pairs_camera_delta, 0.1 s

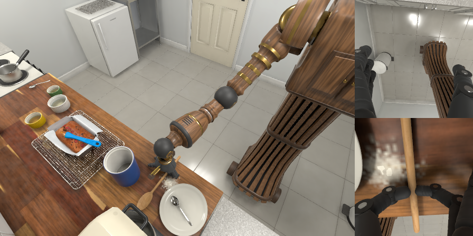R -48 259 856, 1 63 78, -80 -46 39, 5, tips 0 -14 128, 23 93 137, 0 9 129, -23 92 137. L 703 245 349, 2 63 78, -80 -46 39, 126, tips 0 76 145, 23 -74 147, 0 -74 147, -23 -74 147. Camera 835, -2 -63 -78

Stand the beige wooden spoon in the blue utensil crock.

R: position x=-2 y=-14 z=-17 rotation rx=-0.2 ry=+0.1 rz=-0.1 grip=-5 thumb thumb_x=+0 thumb_y=+14 thumb_z=-10 index index_x=+0 index_y=-5 index_z=+3 middle middle_x=+0 middle_y=-23 middle_z=-17 ring ring_x=+0 ring_y=-7 ring_z=+4 | L: position x=+0 y=+0 z=+0
